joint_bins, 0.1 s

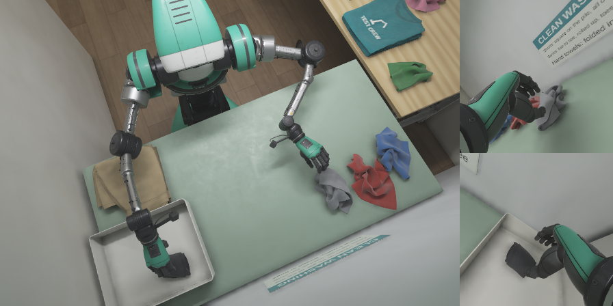R joints 97 28 -45 50 49 -68 8, 795 -286 162, 16 0 -99, 99 5 16, 70, tips 15 5 125, 21 89 126, 4 89 125, -13 90 122, -27 90 109. L joints 67 76 -62 121 -6 -66 91, 631 363 95, 65 27 -71, -65 -28 -71, 36, tips 15 -22 124, 21 -72 125, 4 -72 125, -13 -73 122, -28 -74 109. Torso joints 135. Base. Camera 791 -33 1206, -28 6 -96, 29 96 -2

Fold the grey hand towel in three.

128 128 128 127 128 128 128 187 128 128 128 128 128 128 128 128 128 128 128 128 128 128 128 127 127 128 125 127 130 129 85 129 125 128 127 130 128 128 129 128 128 128 128 128 128 128 128 128 128 128
